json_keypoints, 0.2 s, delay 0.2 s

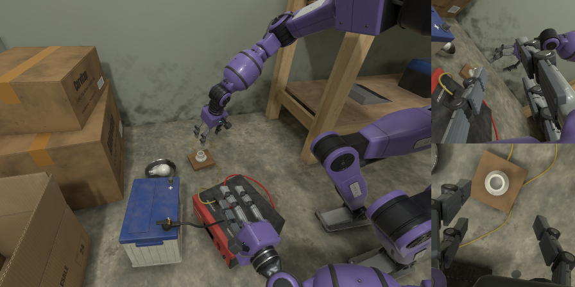R 484 -543 196, 12 -26 -96, -93 -38 -1, 90. L 524 -92 303, 18 -98 1, -41 -7 91, 46. Camera 667 257 806, -21 -75 -63, -97 24 3
{"right": {"points": [469.7, -511.6, 311.0, 534.6, -521.9, 196.6, 433.2, -563.4, 195.3]}, "left": {"points": [503.0, 26.3, 302.3, 510.9, -94.1, 332.8, 537.7, -89.6, 272.9]}}

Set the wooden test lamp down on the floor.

{"right": {"points": [463.0, -503.5, 329.6, 527.1, -513.2, 214.7, 425.6, -554.7, 213.9]}, "left": {"points": [502.9, 26.2, 302.3, 510.9, -94.2, 332.7, 537.8, -89.6, 272.8]}}
